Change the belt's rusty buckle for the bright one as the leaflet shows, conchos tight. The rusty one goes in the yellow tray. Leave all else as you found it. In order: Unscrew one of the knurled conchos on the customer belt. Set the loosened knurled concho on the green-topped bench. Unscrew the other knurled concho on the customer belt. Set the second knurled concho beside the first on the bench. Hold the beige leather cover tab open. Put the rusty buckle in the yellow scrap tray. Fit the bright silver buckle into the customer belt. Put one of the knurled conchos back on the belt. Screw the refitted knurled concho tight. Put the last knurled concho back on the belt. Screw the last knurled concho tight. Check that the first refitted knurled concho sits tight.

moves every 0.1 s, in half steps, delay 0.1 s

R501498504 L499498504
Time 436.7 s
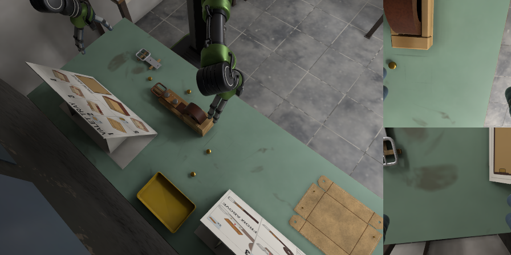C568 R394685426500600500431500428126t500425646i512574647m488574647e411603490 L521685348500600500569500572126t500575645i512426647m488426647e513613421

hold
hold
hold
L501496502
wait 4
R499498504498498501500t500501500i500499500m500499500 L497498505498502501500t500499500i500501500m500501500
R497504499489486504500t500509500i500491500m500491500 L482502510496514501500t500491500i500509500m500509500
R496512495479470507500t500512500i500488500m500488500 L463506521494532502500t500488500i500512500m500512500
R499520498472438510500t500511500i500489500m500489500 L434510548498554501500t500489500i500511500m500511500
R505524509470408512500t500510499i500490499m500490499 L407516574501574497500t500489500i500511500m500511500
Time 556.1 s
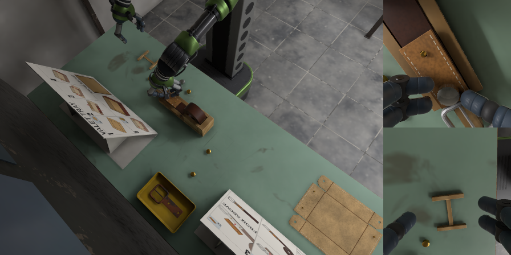C568 R427694439501600502569498572068t500457645i512542646m488542646e466632532 L463718377503600502407504464026t500522629i512479631m488479631e535632440

L496500501495440504500
L498500501497470503500t500495500i500505500m500505500
Lt500495500i500505500m500505500
Lt500501500i500505500m500505500
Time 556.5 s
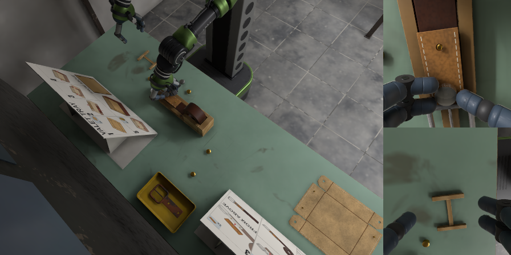C568 R427694438501600502569498572068t500457645i512542646m488542646e466632532 L463718376501600501419501441016t500517630i512484631m488484631e536632442

Lt500501500i500505500m500501500
Lt500499500i500500499m500501499
Lt500495498i500500499m500502498
L501498502500502500500t500493497i500501498m500503498
L501498502499524498500t500495497i500502499
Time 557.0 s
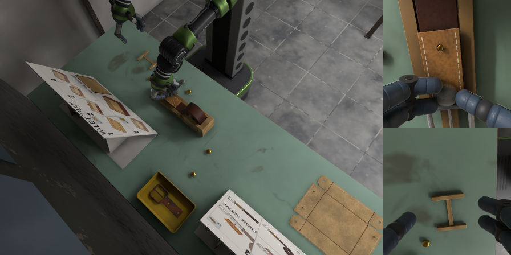C568 R427694438501600502569498572068t500457645i512542646m488542646e466632532 L463718376501600501419501441014t500516630i512486630m488484631e536632442

L501498502500556500500t500496498
L501498502500582500500m500504498
L500500500500606500500i500503499
L500500500500624500500t500496498m500505498
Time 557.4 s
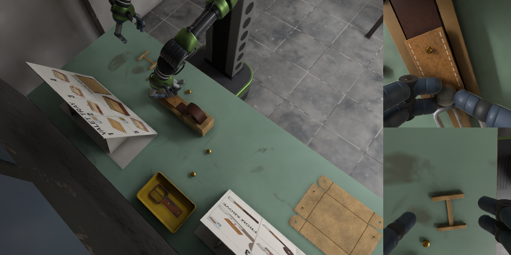C568 R427694439501600502569498572068t500457645i512542646m488542646e466632532 L463718376503600500404503474013t500516629i512487630m488484631e534632440

L498498501501640502500t500495498
L498498501501650502500i500503499
L498498501503654503500
L499498503503656501500
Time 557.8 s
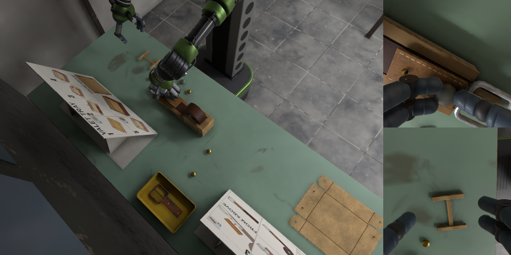C568 R427694439501600501569498572068t500457645i512542646m488542646e466632532 L463718376503600498409503541013t500515629i512487630m488484631e530630433

L499498503503656501500
L501498504502656499500
L501498504502656499500
L501498504501656497500
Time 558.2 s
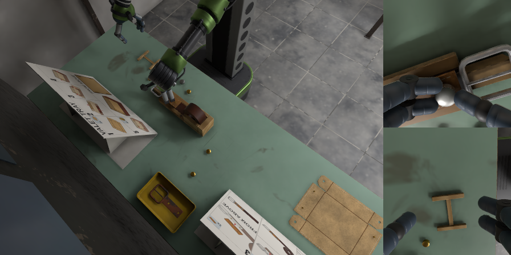C568 R427694438501600502569498573068t500457645i512542646m488542646e466632532 L463718377499600497483503598013t500515629i512487630m488484631e518625420

L501498504501656497500
L501498502501656496500
L501498502501656496500
L501498502501658496500
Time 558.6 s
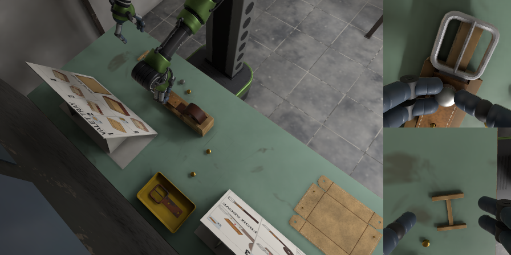C568 R428694438501600502569498573068t500457645i512542646m488542646e466632532 L463718377498600498564503577013t500516629i512487630m488485631e509620416

L501498502499658498500
L501498502499658498500
L501498502497656499500
L500498500497656497500
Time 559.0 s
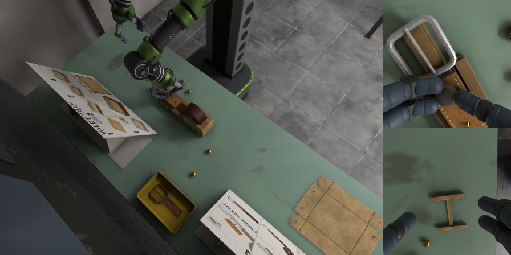C568 R427694438501600502569498573068t500457645i512542646m488542646e466632532 L463718377497600501600503501013t500516629i512487631m488485631e509623423

L500498500497656497500
L502500499497658497500
L502500499496658499500
L502500499496658501500
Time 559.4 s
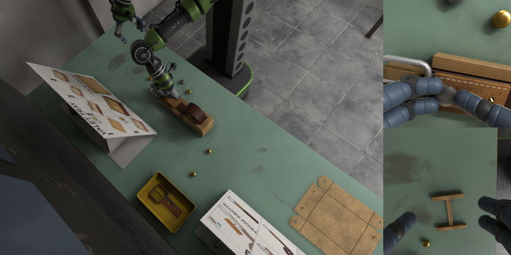C568 R427694439501600502569498572068t500457645i512542646m488542646e466632532 L463718377499600503565503424013t500516629i512487631m488485631e519628432

L500498500496656501500
L500500500496652501500
L501498502496644501500
L501498502496628501500
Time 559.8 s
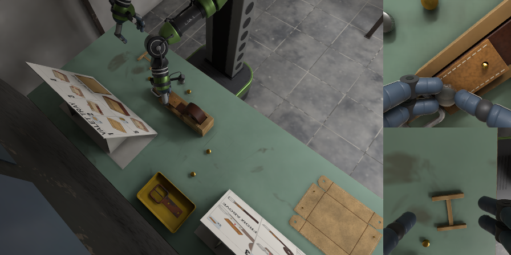C568 R427694438501600502569498572068t500457645i512542646m488542646e466632532 L463718377501600504486504401013t500516629i512487630m488485631e531631439

L501498502497616503500
L500498500497590503500t500497499i500502499m500503499
L500498500497556503500t500501500i500501500m500501500
L500498500497508503500t500502500i500499500m500499500
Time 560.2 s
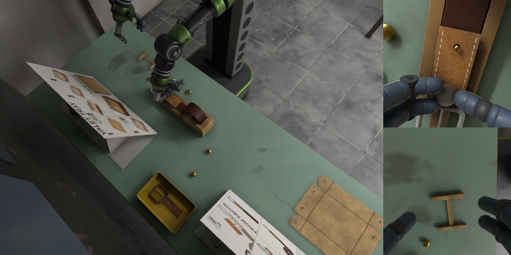C568 R427694438501600502569498572068t500457645i512542646m488542646e466632532 L463718377502600502436503423013t500516629i512487631m488485631e535632442

L501496502498460501500t500503500i500497500m500497500
L500494500500424500500t500504500i500495500m500495500
L498492501500398500500t500506500i500493500m500494500
L498490501498378501500t500504500i500494500m500496499
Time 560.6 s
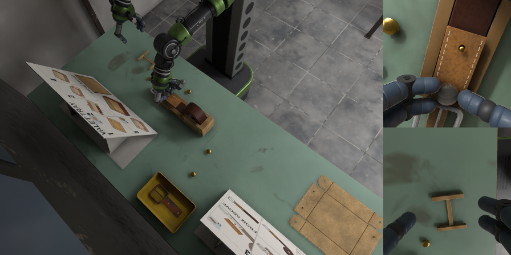C568 R427694439501600502569498572068t500457645i512542646m488542646e466632532 L463717377501600503463503407022t500521629i512483631m488480631e534632441

L498492501498362501500t500502500
L500492500498352501500
L499496498497346499500
L500496500499346498500
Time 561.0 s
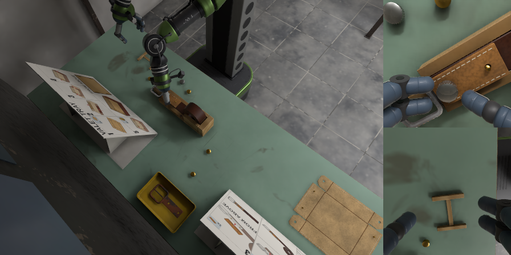C568 R427694439501600502569498572068t500457645i512542646m488542646e466632532 L463717377498600502539503408027t500523629i512479631m488478631e525630436

L500498500499344498500
L501496502501344497500
L503498501501344497500
L503496501504344499500
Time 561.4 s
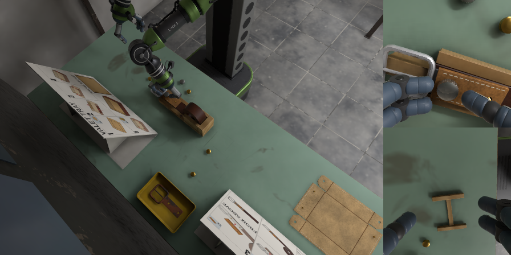C568 R427694438501600502569498572068t500457645i512542646m488542646e466632532 L463717377497600499596503471027t500523629i512479631m488478630e512625427

L503496503504346499500
L503496503504346501500
L501498504504346501500
L503498501503344501500
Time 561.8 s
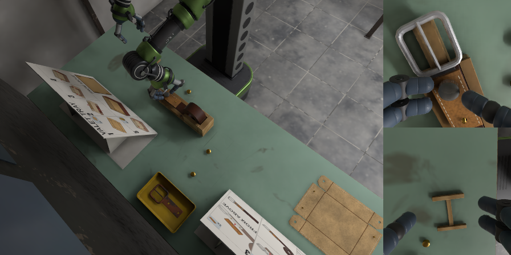C568 R427694438501600502569498572068t500457645i512542646m488542646e466632533 L463717377498600498584503553027t500523629i512479631m488478630e508621419

L501498502503344501500
L501498502503344501500
L501498504503344501500
L501498504503344503500
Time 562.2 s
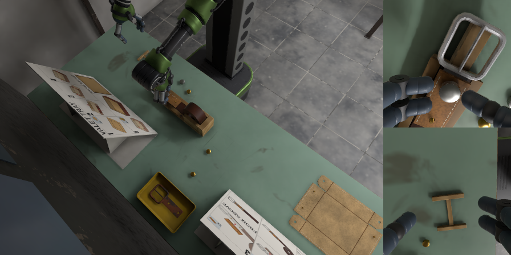C568 R427694438501600502569498572068t500457645i512542646m488542646e466632533 L463717376500600497514503599027t500523629i512479631m488478630e514623418

L501498504501344504500
L501498502501344504500
L501498502501344502500
L501496502499344503500
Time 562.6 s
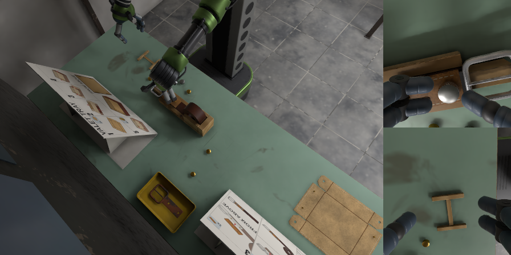C568 R428694439501600502569498572068t500457645i512542646m488542646e466632533 L463717376503600498433503575027t500523629i512479631m488478630e524628426

L501498502499346503500
L501502502497348503500
L501506502497356505500
L498506501497370503500
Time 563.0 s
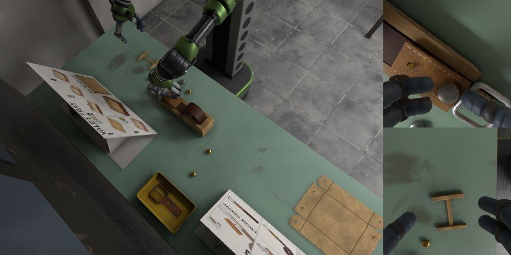C568 R427694439501600502569498572068t500457645i512542646m488542646e466632532 L463717377504600501400504509027t500523629i512479631m488478630e531631435

L498504501497384503500
L496502501497404503500t500495500i500505500m500505500
L496500501497436503500
L498498501t500495500i500505500m500505500
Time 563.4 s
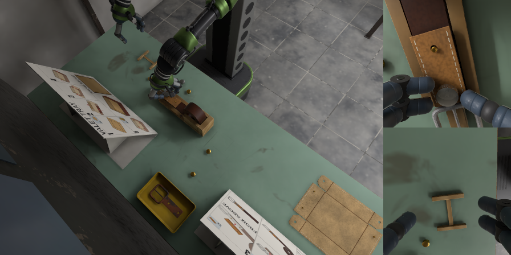C568 R427694438501600502569498572068t500457645i512542646m488542646e466632532 L463718377502600502417503445021t500519629i512482631m488481631e535632441

L500498500498488501500t500495500i500505500m500505500
Lt500495500i500505500m500505500
Lt500499500i500505500m500505500
Li500501499m500501499
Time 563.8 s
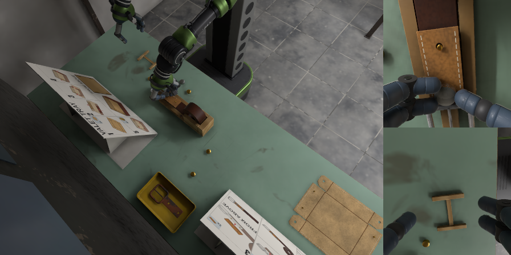C568 R427694439501600502569498572068t500457645i512542646m488542646e466632532 L463718377501600501420502441014t500517630i512486631m488485631e536632442

L501500502t500497498i500502498m500502498
Lt500494497i500503498m500503498
L501500502500522500500t500493496
L501500502500552500500t500496498i500503499
L501500502500580500500
L501500502500604500500
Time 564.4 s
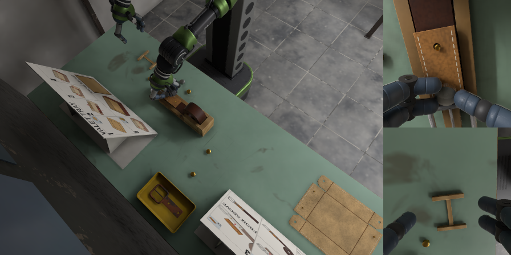C568 R427694439501600502569498572068t500457645i512542646m488542646e466632532 L463718377502600501412502453013t500516629i512486631m488485631e535632441

L501500502501624502500t500496498i500503498
L498500501501640502500t500495498i500504498m500504498
L498498501501648502500
L498498501501654502500
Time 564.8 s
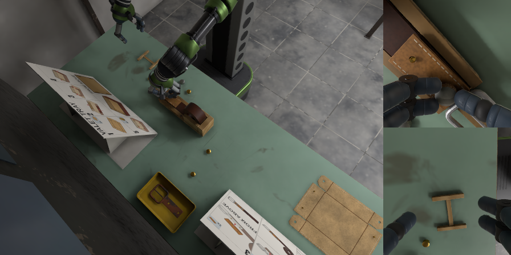C568 R427694439501600501569498572068t500457645i512542646m488542646e466632532 L463718377503600499402503519013t500516629i512486631m488485630e530630434

L499498503501656502500
L499498503503656501500
L501498504502656499500
L501498504501656497500
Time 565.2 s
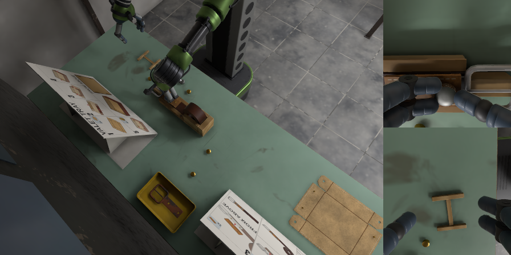C568 R428694438501600502569498573068t500457645i512542646m488542646e466632532 L462718377500600497451503587013t500515629i512486631m488485630e521626422

L501498504501656497500
L503498503501656497500
L503498503501656496500
L503498503501656496500
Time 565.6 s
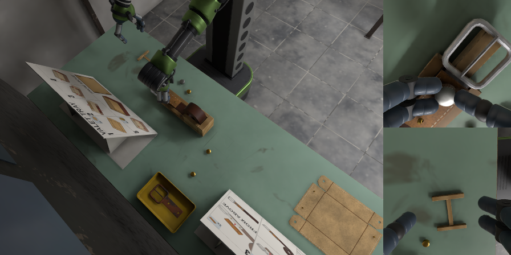C568 R428694438501600502569498573068t500457645i512542646m488542646e466632532 L463718377498600497535503594013t500515629i512486631m488485630e511621416

L503498501499656496500
L503498501499656496500
L503498501499656496500
L503498501497656497500
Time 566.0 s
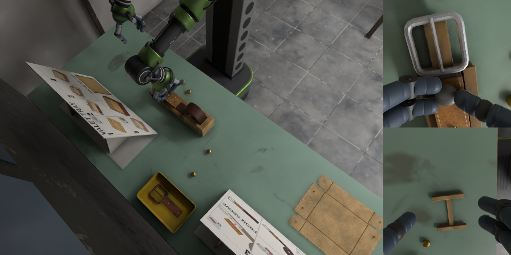C568 R427694438501600502569498573068t500457645i512542646m488542646e466632533 L463718377497600500594503534013t500515629i512486631m488485630e508621420

L503498501497656497500
L502500499497656499500
L502500499497658499500
L502500499496658499500
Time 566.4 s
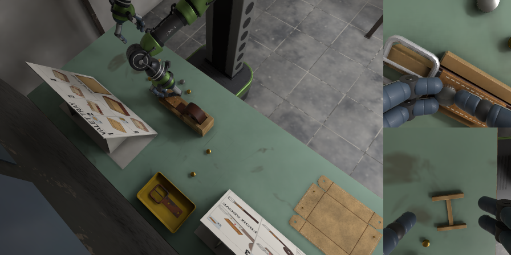C568 R427694438501600502569498573068t500457645i512542646m488542646e466632533 L463718377498600502587503451013t500516629i512487631m488485630e515627430

L500498500496658499500
L500498500496656501500
L501500502496654501500
L501500502497644503500
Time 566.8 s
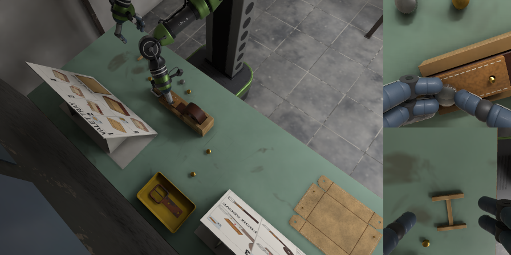C568 R427694438501600502569498573068t500457645i512542646m488542646e466632532 L463718377500600504519504402013t500516629i512487630m488485630e528631438

L500498500495630504500
L498498501497616503500
L498498501495594504500t500497499i500502499m500502499
L498498501497560503500t500499500i500501500m500501500
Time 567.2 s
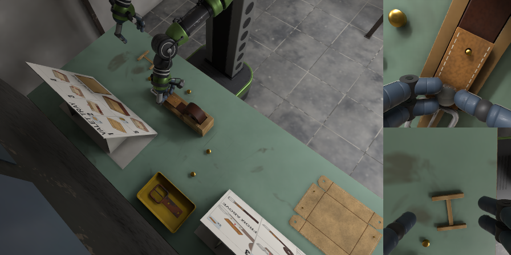C568 R428694438501600502569498572068t500457645i512542646m488542646e466632532 L463718377502600503449504414013t500516629i512487631m488485630e534632441

L500498500497514503500t500502500i500499500m500499500
L501496502498464501500t500503500i500497500m500497500
L501494502498428501500t500504500i500496500m500496500
L499492503500402500500t500506500i500493500m500495500
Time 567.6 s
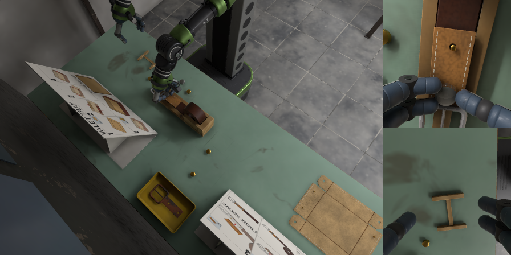C568 R427694439501600502569498572068t500457645i512542646m488542646e466632532 L463718377501600502439502420016t500518629i512486631m488484631e535632442

L498490501498380501500m500496500
L500492500498364501500t500502500
L499492498498350501500
L499496498497344499500
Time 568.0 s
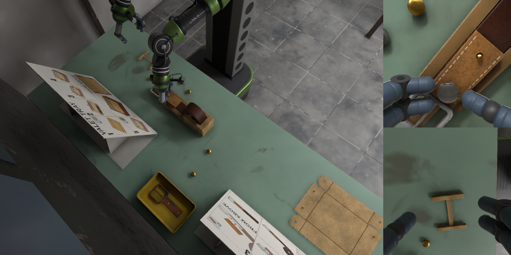C568 R427694439501600502569498572068t500457645i512542646m488542646e466632532 L463717377499600503506503400027t500523629i512479631m488479631e528631438

L499496498499342498500
L500496500499342498500
L501496502501342497500
L503496501501342497500
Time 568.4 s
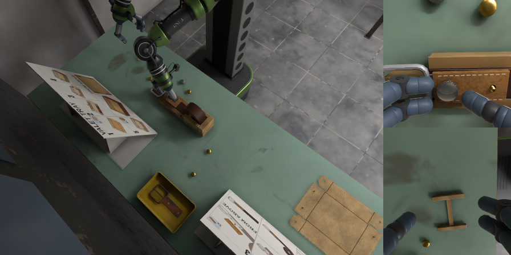C568 R427694438501600502569498572068t500457645i512542646m488542646e466632532 L463717377497600500581503441027t500522629i512479631m488479631e515627430

L503496501504342499500
L503496501504342499500
L503498503504342501500
L501498504504340501500
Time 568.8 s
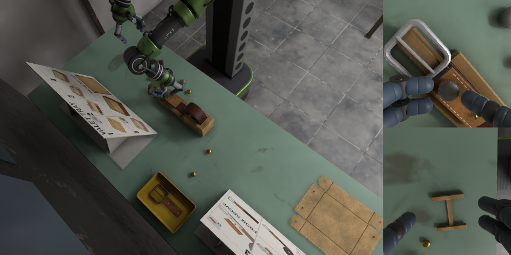C568 R427694439501600502569498572068t500457645i512542646m488542646e466632533 L463717377497600498597503525027t500522629i512479631m488479631e508621420

L501498504504340501500
L501498502503340501500
L501502502503342501500
L501506502503342501500
